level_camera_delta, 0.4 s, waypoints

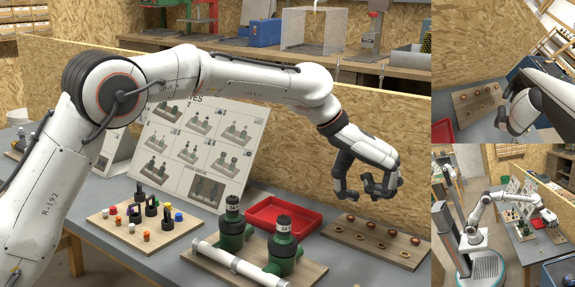R 321 460 872, 3 100 0, 100 -3 -8, 9, tips 24 45 155, 25 89 156, 9 62 106, -14 57 94, -30 56 84. Base. Camera 581, 0 35 94, 100 0 0

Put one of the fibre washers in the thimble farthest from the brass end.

R623575490500512498499t500500500i499499500m500499500r499500500l500500499 B500500500
